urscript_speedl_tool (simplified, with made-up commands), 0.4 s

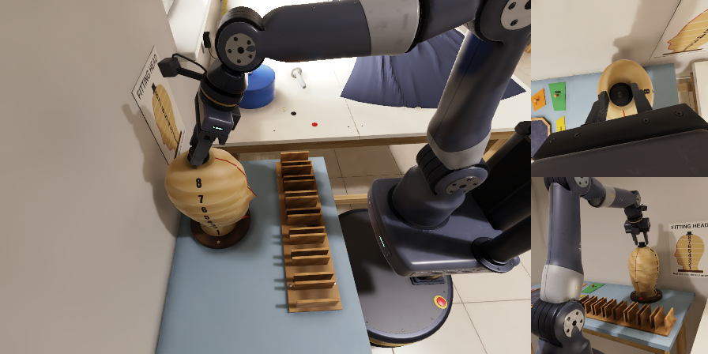R -146 357 349, -49 87 -10, -21 0 98, 42. Base. Camera 627, -3 79 61, 100 3 0

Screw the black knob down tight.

speedl(in_tool([0.001, -0.001, 0.006, 0.01, -0.67, 0.00]), a=5)
rq_move(157)
set_base([0.000, 0.000, 0.000])
